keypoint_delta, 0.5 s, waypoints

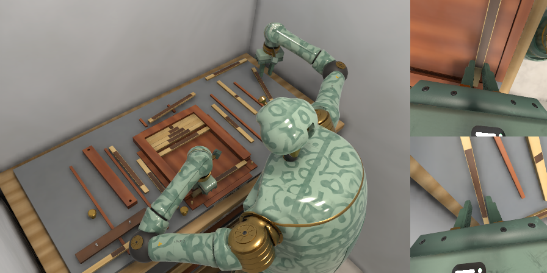R 319 1041 1282, 0 100 0, -96 0 -28, 30. L 43 1094 705, 8 98 18, 62 9 -78, 17. Base. Camera 1137, 4 76 65, 100 -5 0

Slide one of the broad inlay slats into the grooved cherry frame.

R499500501501499500501499500 L441502574496500503501501496 B500500500
